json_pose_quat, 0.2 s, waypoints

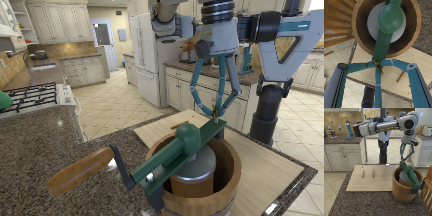R 570 -223 306, -10 7 -99, -64 -77 1, 11, tips 0 -11 199, 12 7 199, -9 6 199. Base. Camera 950 -191 497, -81 -39 -43, -41 91 -6
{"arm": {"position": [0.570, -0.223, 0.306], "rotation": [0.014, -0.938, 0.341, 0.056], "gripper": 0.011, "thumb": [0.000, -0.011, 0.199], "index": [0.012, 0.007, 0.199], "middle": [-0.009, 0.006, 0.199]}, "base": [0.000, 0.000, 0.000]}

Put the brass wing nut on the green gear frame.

{"arm": {"position": [0.569, -0.222, 0.303], "gripper": 0.000, "thumb": [0.000, -0.001, 0.195], "index": [-0.004, -0.001, 0.193], "middle": [0.005, -0.001, 0.193]}}
